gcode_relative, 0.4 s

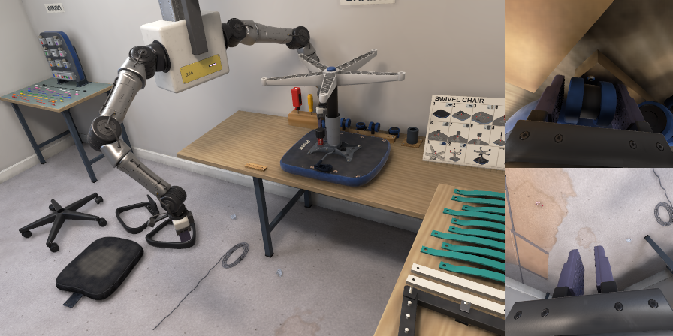R 436 -435 711, -1 0 -100, -94 33 1, 18. L 244 618 684, 17 -16 -97, 69 73 0, 61. Base. Camera 1512 -859 1640, -69 50 -52, 65 75 -14

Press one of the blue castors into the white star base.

T2 G91 G1 X0.5 Y0.2 Z-1.1 A0.0 B0.0 C0.0 S20.9
